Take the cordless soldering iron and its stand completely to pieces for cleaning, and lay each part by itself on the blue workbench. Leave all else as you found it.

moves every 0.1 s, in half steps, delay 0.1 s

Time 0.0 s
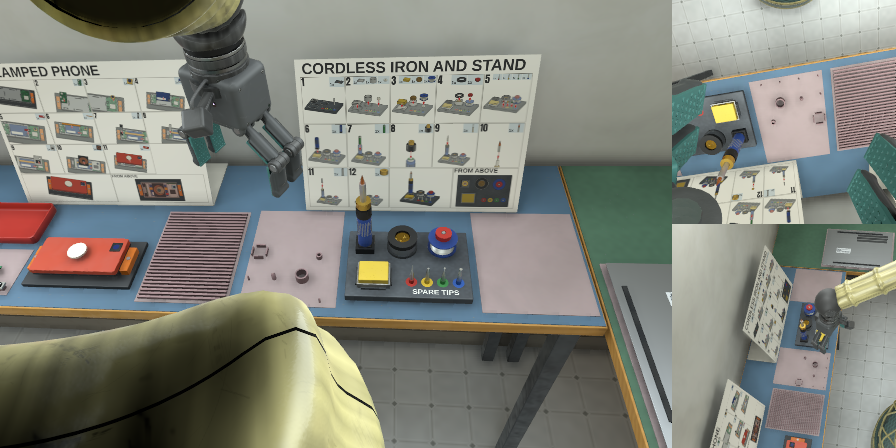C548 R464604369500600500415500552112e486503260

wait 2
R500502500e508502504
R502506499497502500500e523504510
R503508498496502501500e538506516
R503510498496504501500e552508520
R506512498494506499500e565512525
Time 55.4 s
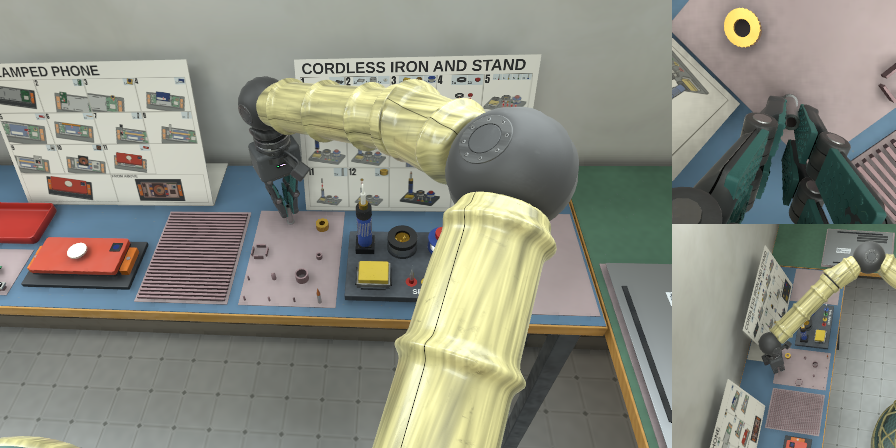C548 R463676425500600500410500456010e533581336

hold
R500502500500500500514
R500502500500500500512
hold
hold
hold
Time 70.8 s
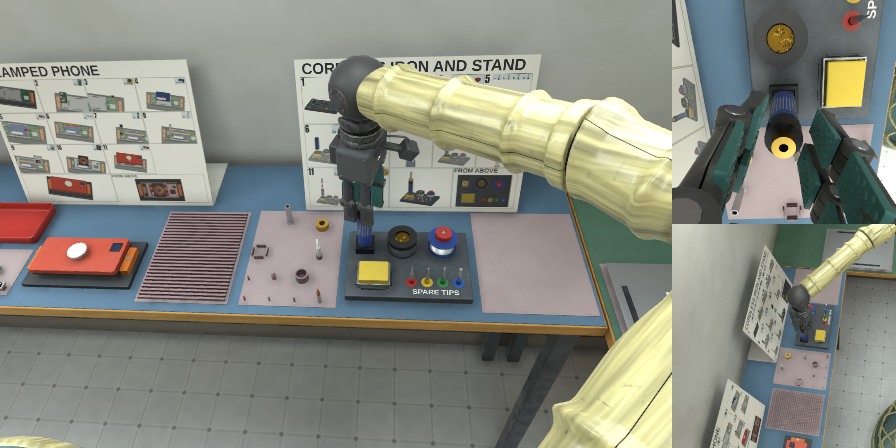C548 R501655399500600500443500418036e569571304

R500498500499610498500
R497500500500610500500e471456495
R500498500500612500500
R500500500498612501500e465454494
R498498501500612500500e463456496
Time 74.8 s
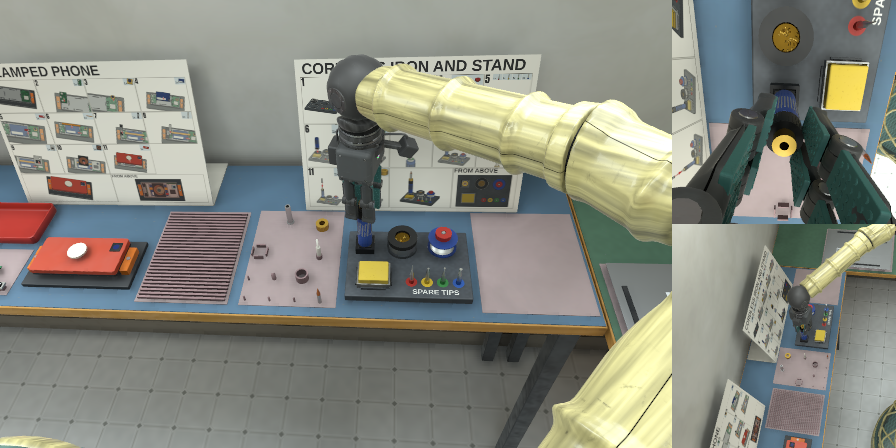C548 R501655399500600500486500401023e573578305

R499498498500394500500
R500498500500394500500e514534504
R499498498500394500500
R499498498501394502500e512532503
R499498498501394502500e512532503
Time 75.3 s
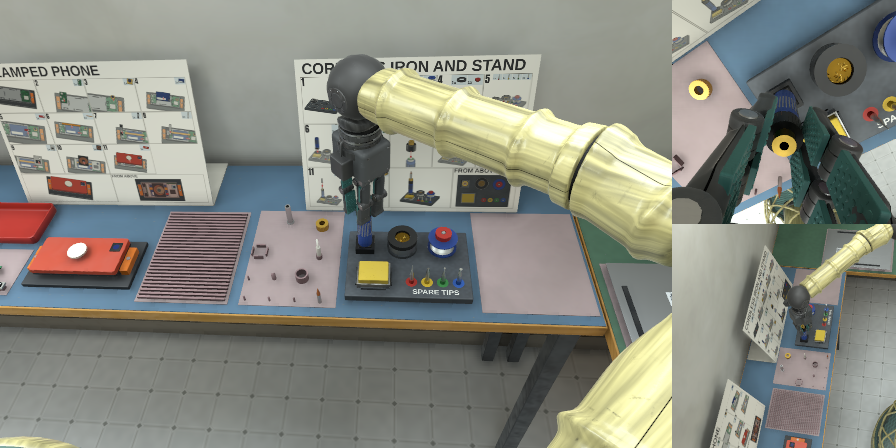C548 R501655399500600500568500427023e575585307

R499498498501394502500e511534504
R499498498501410502500
R499498498501450502500
hold
hold
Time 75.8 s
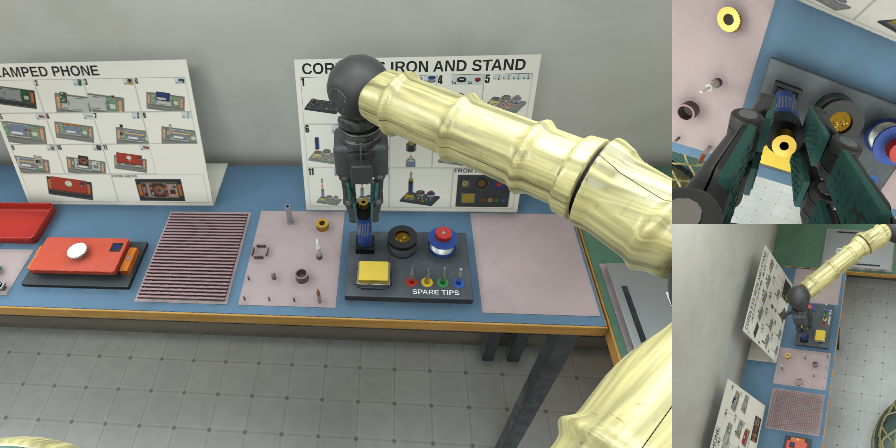C548 R501655399501600500600499499023e577591307

R499498498501500502515
R499498498500500500512
hold
hold
R500498500501504502500
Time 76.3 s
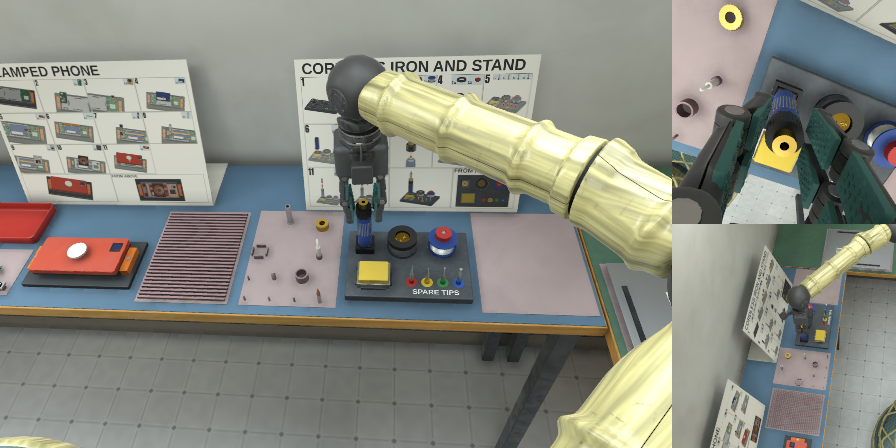C548 R501654399501600500600499499035e577591307

R500500500501536502500e502500499
R500500500498576501500
R498500501498598501500e492476499
R498500501499602498500e490474497
R500500500499602498500
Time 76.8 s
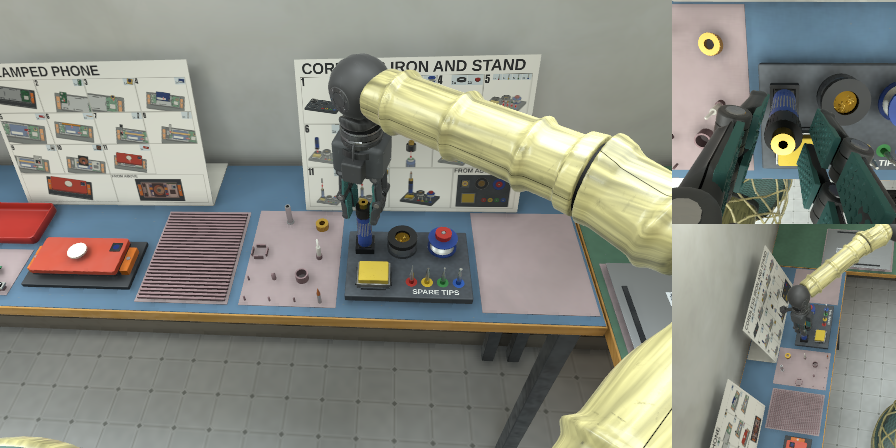C548 R501654399500600500584500446036e576587307

R500500500500604500500e491470495
R499496498500604500500
R500500500500604500500e488470494
R500498500500604500500
R500500500498602501500e485468497
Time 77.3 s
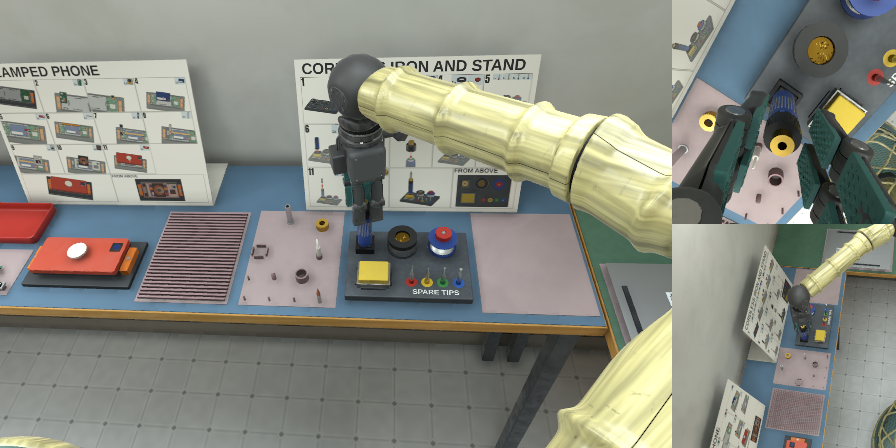C548 R501655399500600500504500400036e573578305

R500498500498602501500e485466497
R498500501499604498500e482466496
R500498500499604498500
R500498500500604500500e477460493
R500498500500604500500
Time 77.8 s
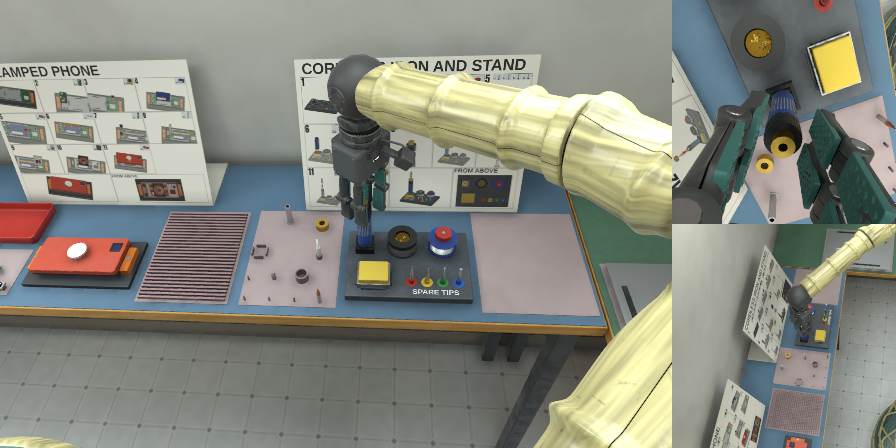C548 R501654399500600500420500440036e568568304

R500500500500602500500e473460495
R498498501500604500500
R499500498498604501500e469460496
R500498500498604501500
R500500500500602500500e463458496
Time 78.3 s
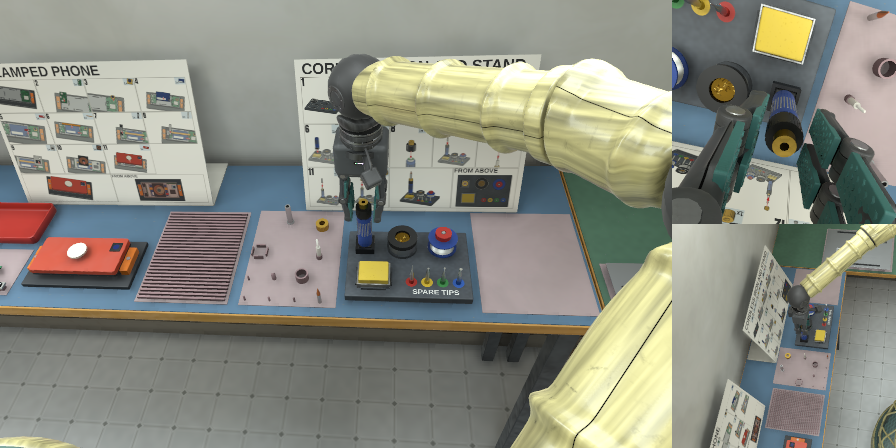C548 R501654399500600500405500532036e559556303

R500500500499602498500
R500500500499604498500e453456496
R498498501500604500500
R500498500500604500500e448456495
R500498500500602500500
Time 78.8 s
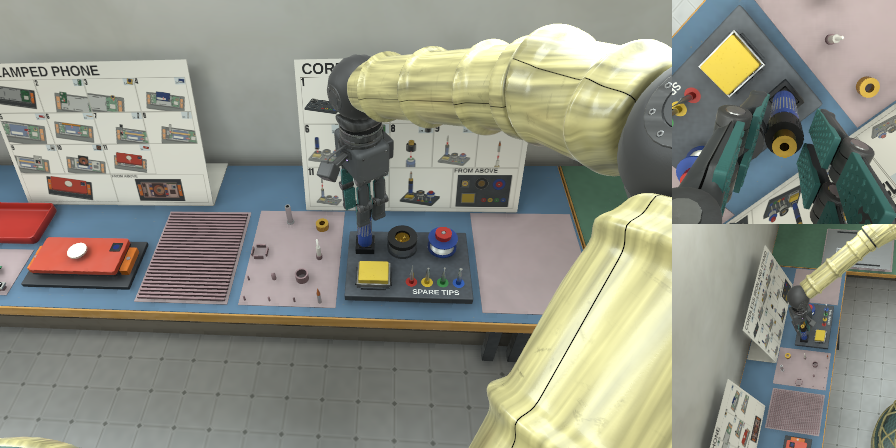C548 R501655399500600500472500596036e546544302

R500500500500600500500e440458499
R500498500500568500500
R500498500500528500500
hold
hold
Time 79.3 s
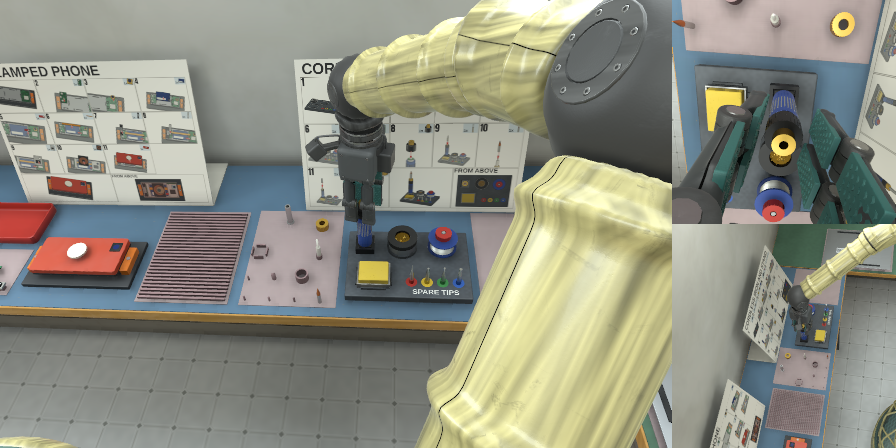C548 R501654399500600500531500595036e537538302

R499500498500500500464
hold
R500500500
hold
R500500500500496500500
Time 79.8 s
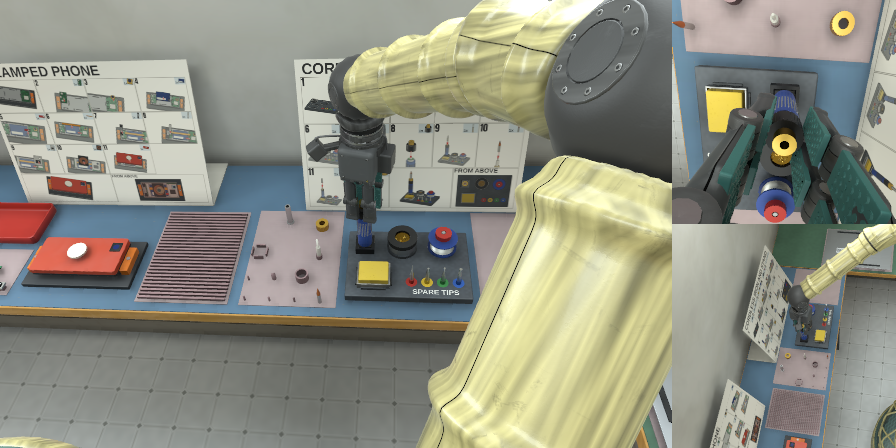C548 R501654399500600500532500595024e537538302

R500500500500464500500e524516501
R498500501500424500500e550534502
R500498500500402500500
R499498498500396500500e561546503
R497498500500396500500
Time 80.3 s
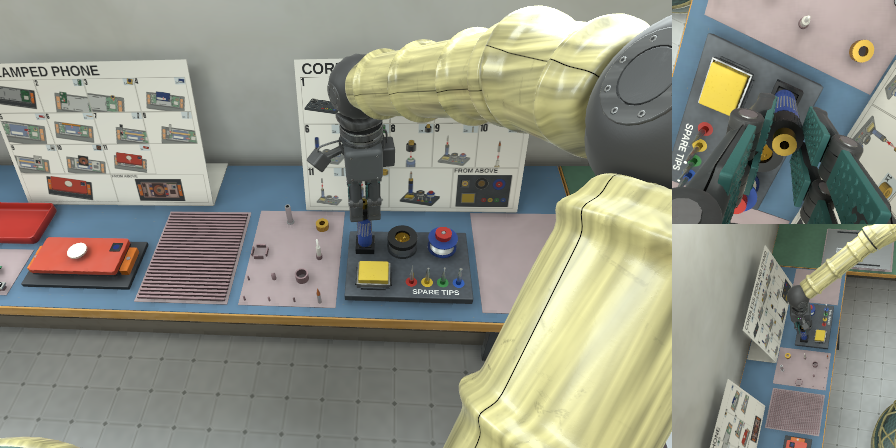C548 R501654399500600500476500597024e548546302

R499498498501396502500e557550504
R499498498501396502500
R499498498501398502500e547550504
R499498498501398502500
R499498498498396501500e542550505
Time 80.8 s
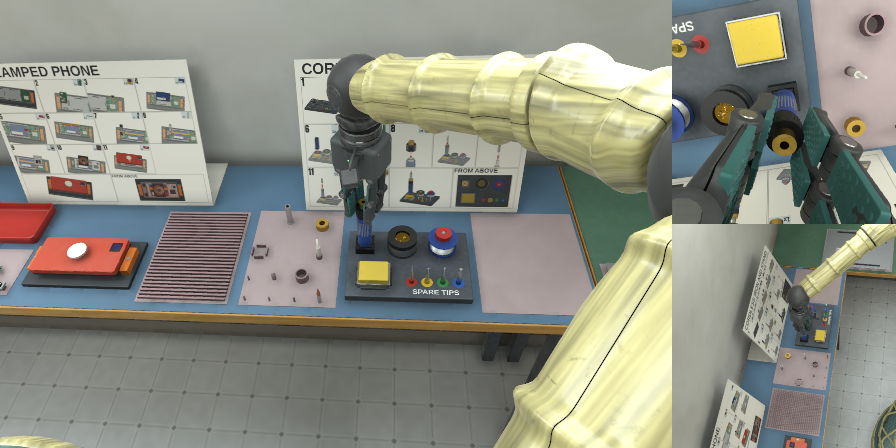C548 R501654400501600500407500536024e560558303

R499498498498396501500
R500498497500396503500e534546504
R500498497501396502500e531546504
R500498497500396500500e529546505
R500498497500396500500
